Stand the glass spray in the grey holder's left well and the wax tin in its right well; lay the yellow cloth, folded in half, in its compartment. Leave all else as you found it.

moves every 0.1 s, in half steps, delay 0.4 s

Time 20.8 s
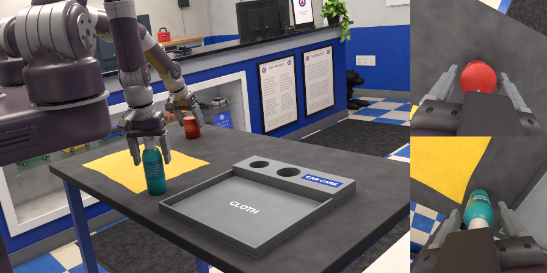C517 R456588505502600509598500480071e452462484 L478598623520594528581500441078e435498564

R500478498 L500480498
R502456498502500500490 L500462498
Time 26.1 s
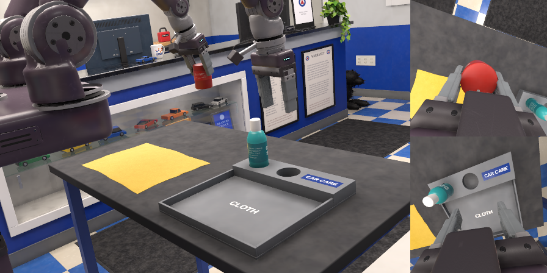C517 R542556474507600505546501411070e493449449 L498546582524594525572500430058e438451535

R544518406500526500515 L547496400498510500500
R541526413498522500500 L547496400498510500500
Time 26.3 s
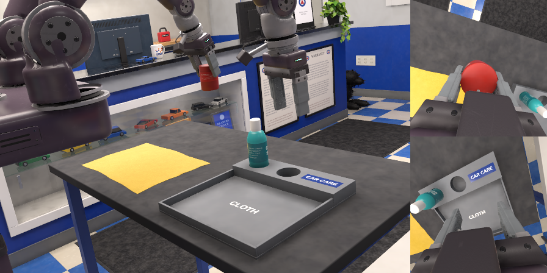C517 R546556467508600504539501408070e496450444 L502546574525594524570500428058e440450530

R535532426498518498506 L547498400500510498500
R526528445498514498500 L546498402500510498500
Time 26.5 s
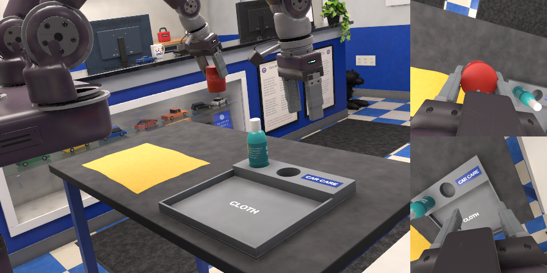C517 R552557455508600503528501404073e499451439 L509546561526594523566500425058e443450525

R515520465500510498500 L546496402498510498500
R505510483 L546496402498510500500
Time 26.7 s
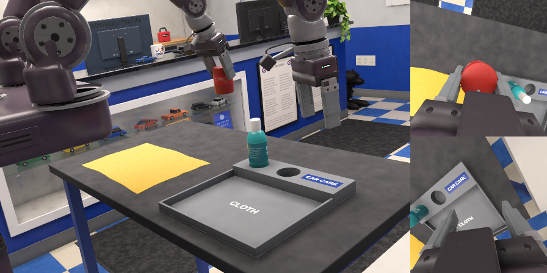C517 R557560445508600503520501402088e502454434 L514546550526594522564500423058e445451520

R499502494 L546498402500510500500
L546496402500510498500
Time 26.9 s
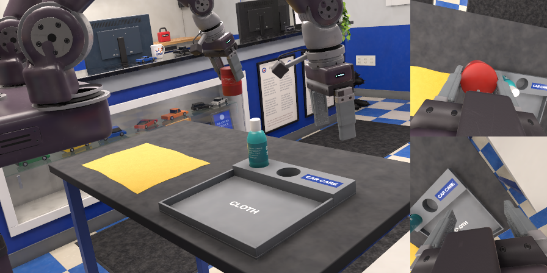C517 R560563439508600502514501401094e505457431 L520546539527594522561500421058e448452514

L546496402498510498500
L546498402498510498500
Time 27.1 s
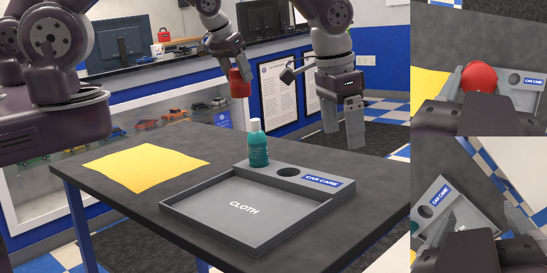C517 R561564437508600502512501401094e506458430 L525546529528594520558500419058e451454509

L544502404500508498500
L539518413500508498500
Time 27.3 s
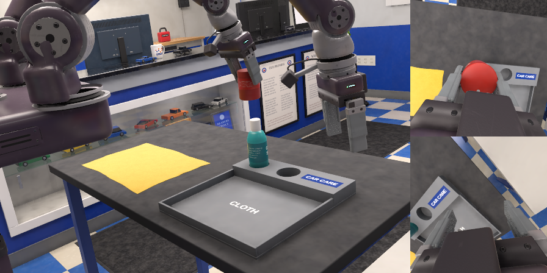C517 R561565437509600502512501401094e506458430 L530546518528594520555501417058e453456504

L532540430500508498500
L518564459
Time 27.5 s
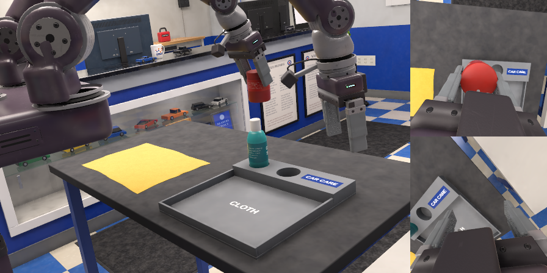C517 R561565437509600502512501401094e506458430 L535546508529594518552500415058e456460499

L506580485
L500588498
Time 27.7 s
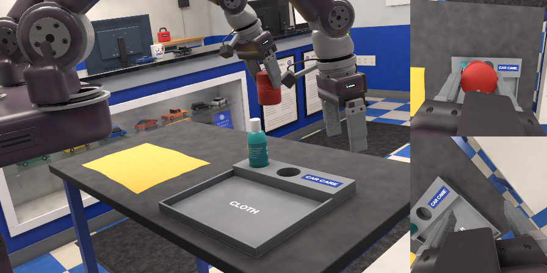C517 R561565437509600502513501401094e506458430 L539547500530594518551500414058e459466494

L498588502
L496588503
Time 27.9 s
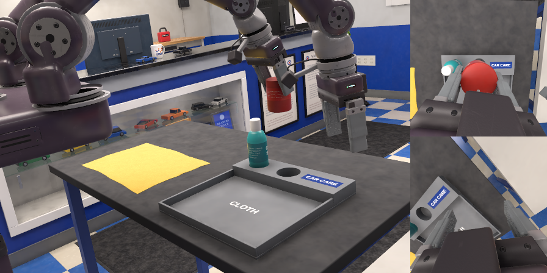C517 R561565437509600502513501401094e506458430 L542552493530594517548500413058e462472491

L496582503
L496566503
